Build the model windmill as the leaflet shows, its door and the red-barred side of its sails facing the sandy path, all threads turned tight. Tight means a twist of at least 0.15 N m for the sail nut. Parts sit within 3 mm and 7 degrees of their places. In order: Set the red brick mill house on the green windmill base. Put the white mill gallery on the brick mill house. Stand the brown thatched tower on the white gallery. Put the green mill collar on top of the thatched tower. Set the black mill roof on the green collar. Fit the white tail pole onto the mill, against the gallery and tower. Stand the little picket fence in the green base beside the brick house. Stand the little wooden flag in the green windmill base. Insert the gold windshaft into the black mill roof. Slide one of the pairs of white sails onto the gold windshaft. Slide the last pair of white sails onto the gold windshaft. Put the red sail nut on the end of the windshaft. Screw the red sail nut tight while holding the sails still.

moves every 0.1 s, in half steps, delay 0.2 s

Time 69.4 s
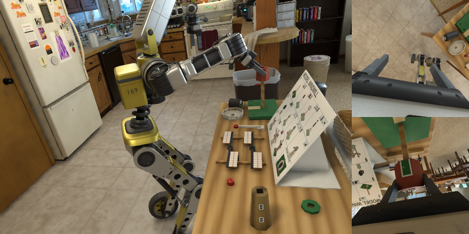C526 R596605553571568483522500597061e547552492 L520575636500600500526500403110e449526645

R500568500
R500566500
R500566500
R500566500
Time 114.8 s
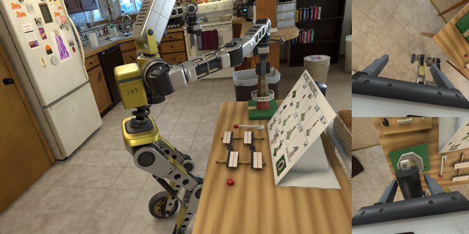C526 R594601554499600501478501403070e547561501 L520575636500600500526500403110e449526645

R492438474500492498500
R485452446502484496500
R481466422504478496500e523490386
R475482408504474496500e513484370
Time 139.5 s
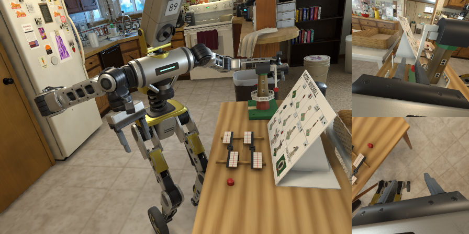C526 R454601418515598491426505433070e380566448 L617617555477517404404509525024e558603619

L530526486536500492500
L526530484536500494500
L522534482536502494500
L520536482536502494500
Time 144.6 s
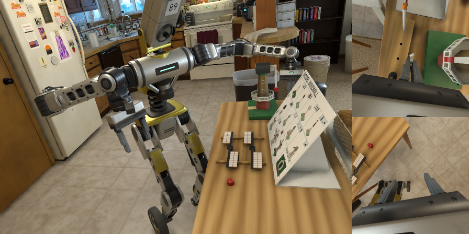C526 R454601418515598491426505433070e380566448 L628638550484590460406499534005e577580611

B500500511
B500500527
R502500500 L500502502 B500500544
R504500500 L500502504 B500500555
B500500560
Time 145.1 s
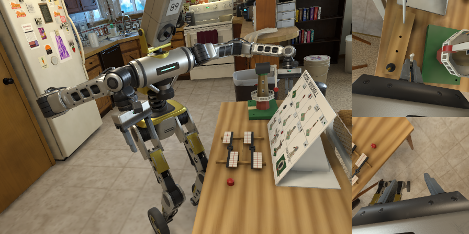C526 R461601417516598492430506429070e384566445 L628638558486590459404499529005e574580615

B500500557
B500500546
B500500530
R498500500 L500498498
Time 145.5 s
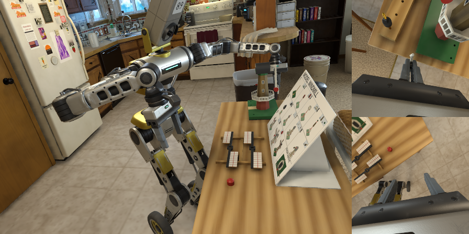C526 R481601418517598495442505419070e403566432 L624639584493590457401499514005e561580633

R496500500 L502498496
hold
hold
hold
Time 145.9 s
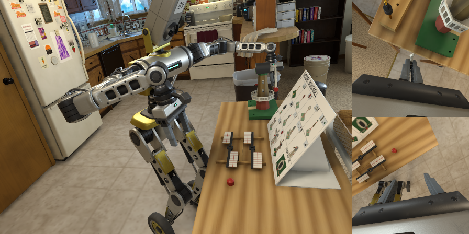C526 R487601419517598496446505416070e409566429 L622638592495590457400499509005e556580638

hold
L496500498
L478500490500502500500
L454502479500504500500
L428504469500506500500
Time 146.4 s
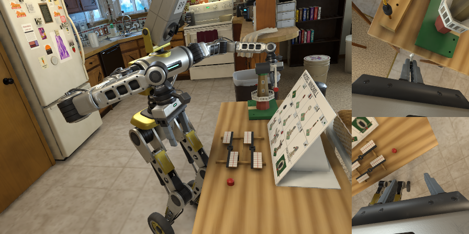C526 R487601419517598496446505416070e409566429 L622638592495590457400499508005e556580638

L412502461500508500500
L402502457500508500500e442520525
L399504453500510500500e446518521
L399504453500510500500e448512519
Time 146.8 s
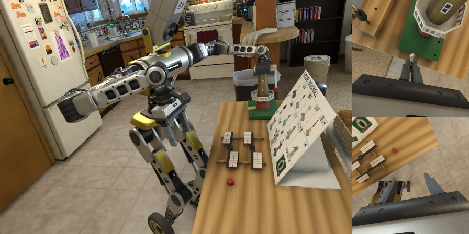C526 R487601419517598496446505416070e409566429 L607639586494590458401499513005e547583643

L403504455500510500500e458506512
L426504461500508500500e472504508
L454506469
L490508480500504502500
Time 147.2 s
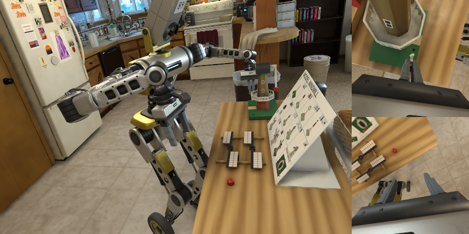C526 R487601419517598496446505416070e409566429 L583640575492591459402500520005e536586647

L518508488
L522506494500500500500
hold
hold
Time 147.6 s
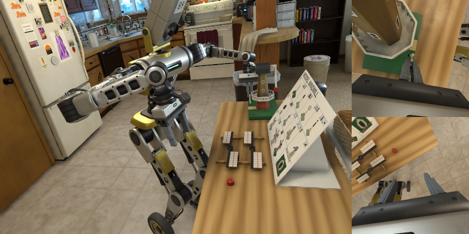C526 R487601419517598496446505416070e409566429 L582641571490591459403500522005e538585646

hold
hold
L500508502498500502500
L500516502498502502500
L500516500
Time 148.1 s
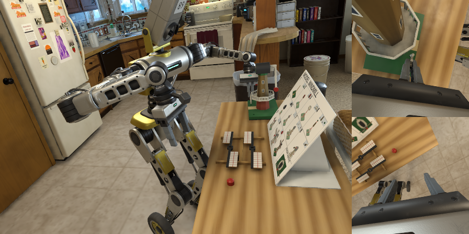C526 R487601419517598496446505416070e409566429 L583642571491591459402500522005e539585646

L500514500
L500514500
L500514500
L500514500
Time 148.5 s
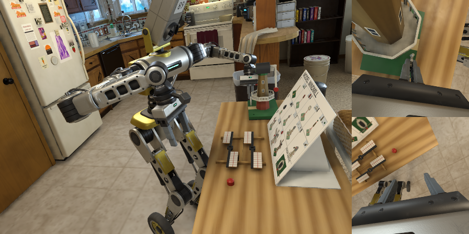C526 R487601419517598496446505416070e409566429 L583645571490590458403499523005e539585646

L500514500
hold
hold
hold
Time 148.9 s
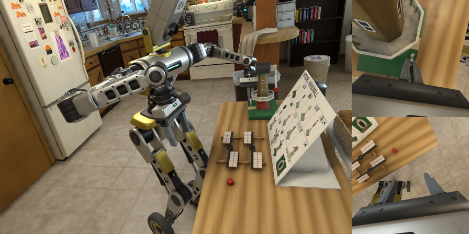C526 R487601419517598496446505416070e409566429 L583648571490590458403499523005e540584646

L500502500500500502517
hold
L500502500
Le496508500
L502488506
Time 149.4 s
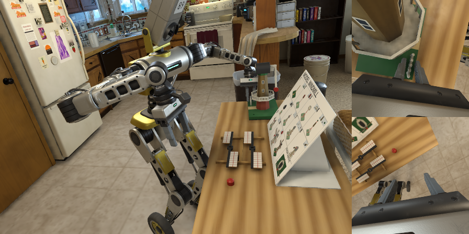C526 R487601419517598496446505416070e409566429 L583648571489590458403499523022e540584646

L504466516
L512446522502500498500
L528434522504500498500
L544424522508502498500e526494492
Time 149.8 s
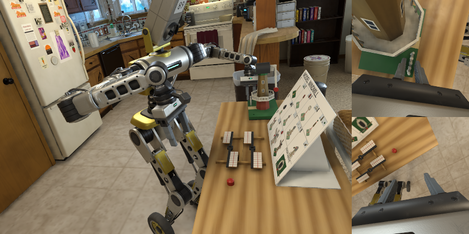C526 R487601419517598496446505416070e409566429 L583646572489590458403499523022e539585646

L556418519512504498500e544490486
L566416513512504496500
L572418503514504496500
L576432483516502496500
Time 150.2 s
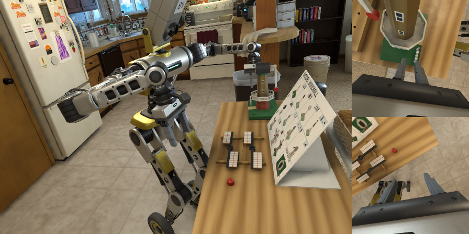C526 R487601419517598496446505416070e409566429 L590631577490592462403500524022e543583645

L578454457516502496500
L575474435514504496500
L569490421514504494500
L567500413512502494500
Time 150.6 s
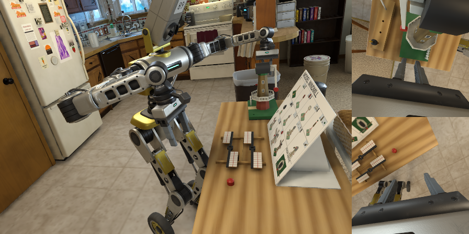C526 R487601419517598495446505416070e409566429 L608614573493596474403500526022e560575635

L565502411512502496500e569462405
L561506411512504496500e561464399
L555510407514504494500e549468395
L539524406514502494500
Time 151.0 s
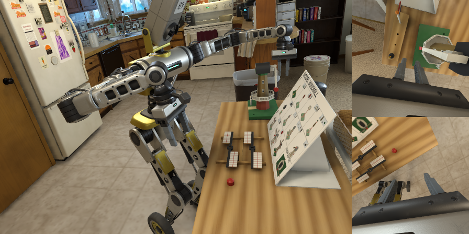C526 R487601419517598495446505416070e409566429 L623613555495598483404500529022e576567616

L519536404514502494500
L501548408514504494500
L485552414512504496500
L481548428510502496500
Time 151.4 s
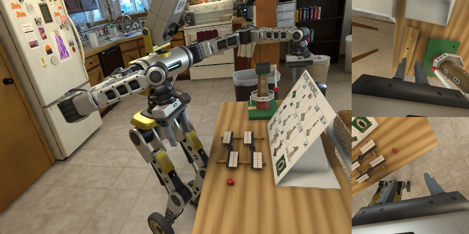C526 R487601419517598496446505416070e409566429 L630616537497600493405500531022e585562593

L483536448508502498500
L490522468
hold
L500500498500500498500
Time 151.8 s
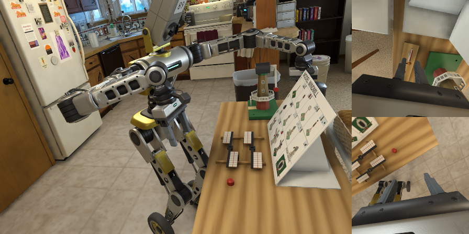C526 R487601419517598496446505416070e409566429 L627627519500600502406499533022e587564577

hold
hold
hold
L502518504496500502500e500504506
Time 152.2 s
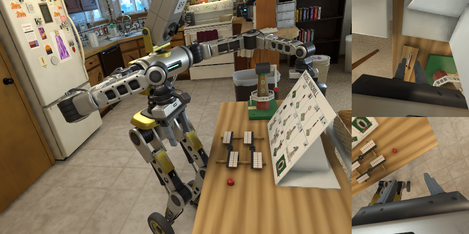C526 R487601419517598496446505416070e409566429 L626628517501600503406500533022e587565576

L502534504494502502500e500506508
L502540504e500514506
L500536502498500500500e502516500
L500522500
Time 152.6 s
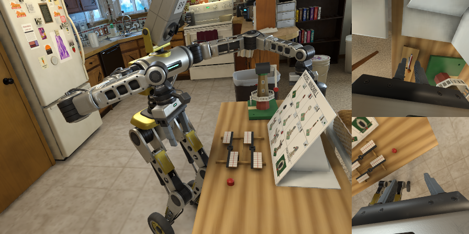C526 R487601419517598496446505416070e409566429 L627631518500600500406500534022e587566577

L500508500
hold
hold
L500500500500500500478
hold
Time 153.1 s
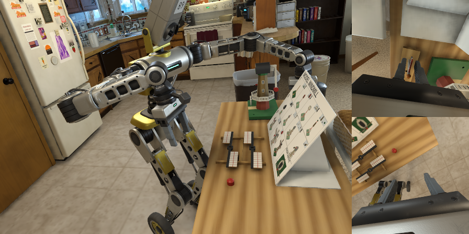C526 R487601419517598496446505416070e409566429 L627636518500600500406500534022e587568577

hold
hold
hold
hold
L500498502496500500500
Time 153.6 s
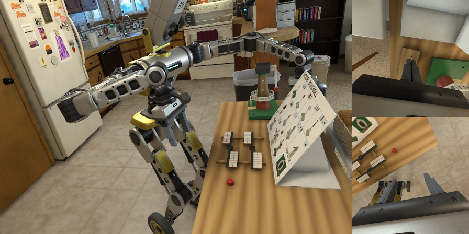C526 R487601419517598496446505416070e409566429 L627636518500600500406500534002e587568577

L502496504492500502500
L502484502
L500472500
L500464500
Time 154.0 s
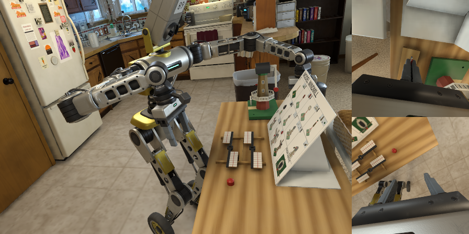C526 R487601420517598496446505416070e409566429 L627636518499600496406500534002e587568579

L500468500
L500482500
L500494500
hold
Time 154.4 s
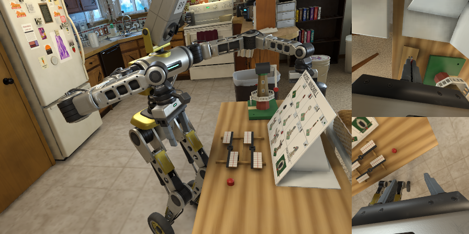C526 R487601419517598496446505416070e409566429 L627629518499600496406501534002e587566580

L500500500
L498498500
L488482506
L472464512
L452446521500498500500
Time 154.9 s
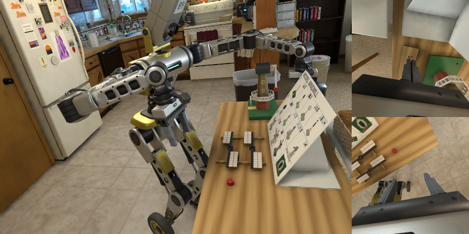C526 R487601419517598496446505416070e409566429 L626628518499600496406500534002e587565580

L438434527502496500500
L430428529502496500500e487470552
L426428529502496502500
L424428531502496502500
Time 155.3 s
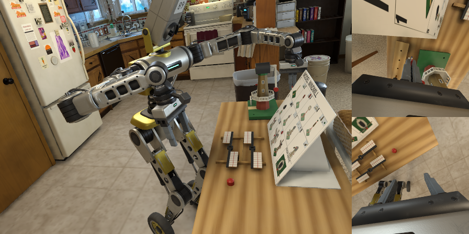C526 R487601419517598496446505416070e409566429 L616616523500600496405501532002e586561589

L424430531502496502500
L420440531502496502500
L414458529504494502500
L416504521504494502500
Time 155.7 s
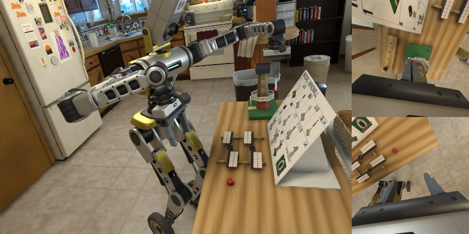C526 R487601419517598496446506416070e409566429 L599600530500600497404501529002e583557600

L424550511502496502500
L436582503502496502500e498518512
L448592497502496502500e502516502
L452594495500496502500e504516496
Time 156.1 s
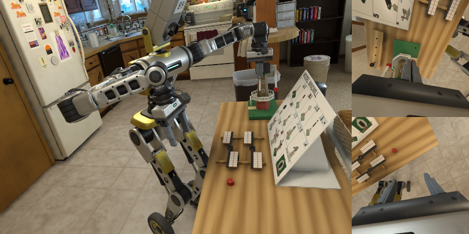C526 R487601419517598496446506416070e409566429 L584602534500600499403501526002e581558606

L456590496500496500500
L472572496
L492554494500498500500
L514532494
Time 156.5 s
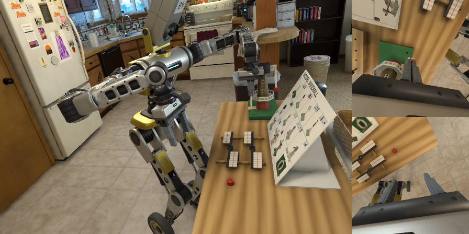C526 R487601419517598496446505416070e409566429 L573624534500600500403500523002e582562605

L526516494
L520506496
L508500498
hold
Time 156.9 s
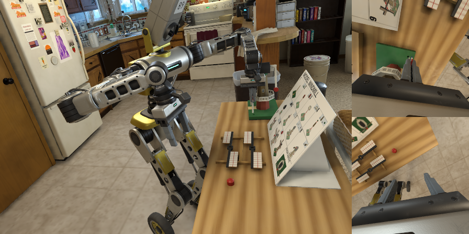C526 R487601419517598496446505416070e409566429 L575631532500600500402500522002e583564603

hold
hold
L500506502496500500500
L500514504494500500500
L500516504
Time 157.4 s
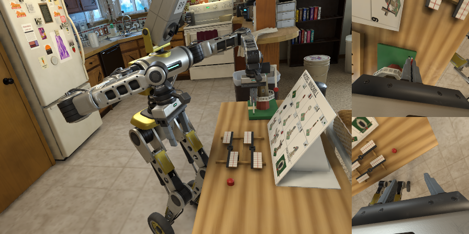C526 R487601419517598496446505416070e409566429 L576630532500600500402500522002e583564603

L500516500
L500514500
L500514500
L500514500
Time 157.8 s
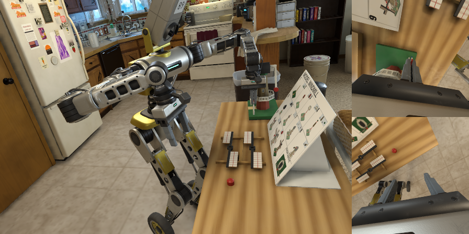C526 R487601419517598496446505416070e409566429 L576634533500600497402501522002e582566605

L500514500
hold
hold
L500502500500500500520
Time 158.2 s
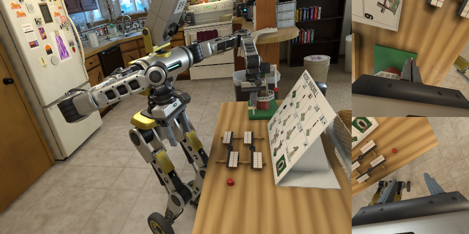C526 R487601419517598496446505416070e409566429 L576637533500600497402501522002e582567604

hold
hold
hold
L500496500
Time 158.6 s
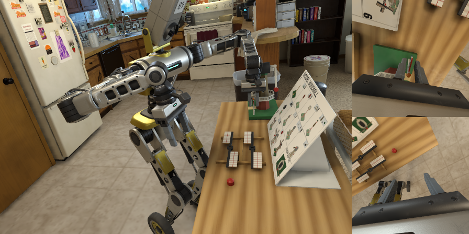C526 R487601419517598496446505416070e409566429 L576637533500600497402501522022e582567604

L500476500
L500452502
L502432508
L502416514
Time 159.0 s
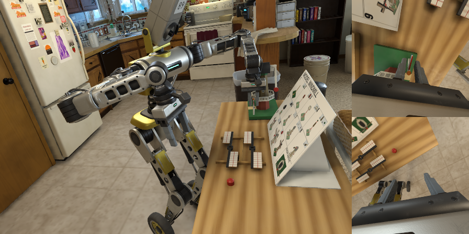C526 R487601419517598496446505416070e409566429 L576635533500600498402500522022e582566605

L500406520500502500500e486478524
L500400524500502500503e486478520
L502398524502502500500e488476518
L502398524502502502500
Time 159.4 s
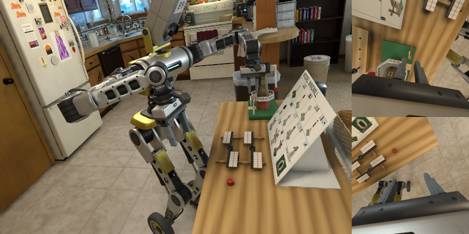C526 R487601419517598496446505416070e409566429 L576617535500600497403501523022e580563609

L502396526502502502500
L506398528502504500500
L526408532
L548422535502502500500
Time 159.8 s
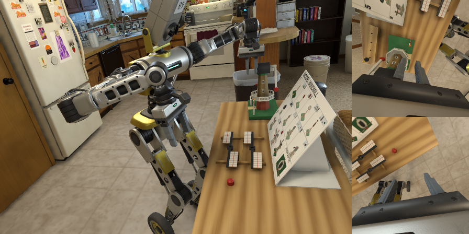C526 R487601419517598496446505416070e409566429 L577597540500600497403500524025e578558612

L570450541502502500500
L588476543502504500500e492494510
L598492541e492492510
L600500539502502498503e496494504
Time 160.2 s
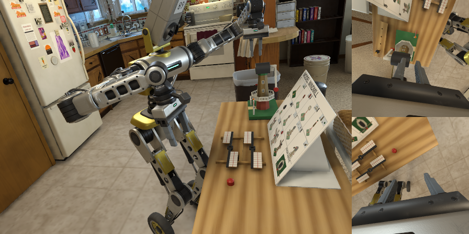C526 R487601419517598496446506416070e409566429 L586578549500600498403500526025e577556613

L600508539502502498500e502492494
L600514537
L594534531502502498500
L584560523502504498500
